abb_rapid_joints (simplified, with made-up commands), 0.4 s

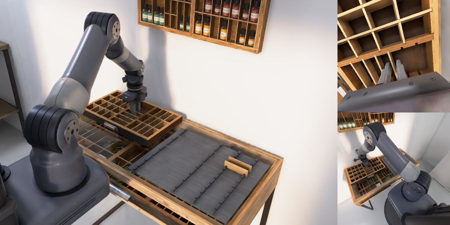R joints -20 65 63 0 52 -70, 592 189 21, 0 0 -100, 100 -1 0, 17. Torso joints 506. Base. Camera -344 -670 780, 70 50 -51, 60 -80 3
MoveAbsJ [-19.5,65.0,62.9,0.0,52.2,-70.1], v10, fine, tool0;
g_MoveTo 16.8;
Set_torso [505.5];
Set_base [0.0,0.0,0.0];

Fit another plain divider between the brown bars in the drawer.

MoveAbsJ [-19.5,64.0,63.0,0.1,53.0,-70.2], v30, fine, tool0;
Set_base [0.0,-0.1,0.0];
